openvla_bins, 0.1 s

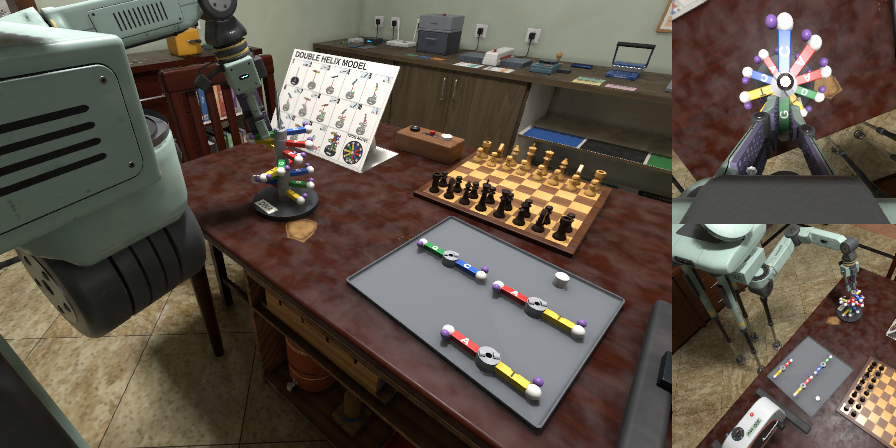R -157 -200 770, 22 75 63, 40 52 -76, 13. Base. Camera 461, 1 -83 -56

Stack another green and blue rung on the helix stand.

128 128 128 127 128 128 56 128 128 128
